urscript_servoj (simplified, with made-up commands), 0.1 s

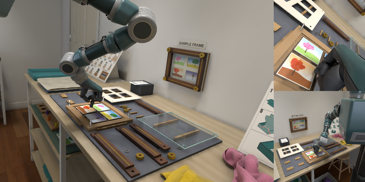R joints 28 69 -93 127 2 -87 139, 279 -292 857, 1 1 -100, 57 -82 0, 0, tips 21 45 80, 17 48 125, 6 43 75, -10 40 66, -22 39 60. Torso joints 846. Base. Camera -589 -443 1188, 96 -5 -27, -3 -99 10
servoj([0.4948, 1.2009, -1.6162, 2.2165, 0.0388, -1.5261, 2.4182])
rq_move(255)
set_thumb([0.021, 0.045, 0.080])
set_index([0.017, 0.048, 0.125])
set_middle([0.006, 0.043, 0.075])
set_ring([-0.010, 0.040, 0.066])
set_little([-0.022, 0.039, 0.060])
set_torso([0.846])
set_base([0.000, 0.000, 0.0000])

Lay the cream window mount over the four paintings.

servoj([0.5028, 1.2173, -1.6066, 2.1916, 0.0516, -1.4856, 2.4038])
set_little([-0.022, 0.039, 0.059])
set_base([0.000, 0.000, 0.0003])
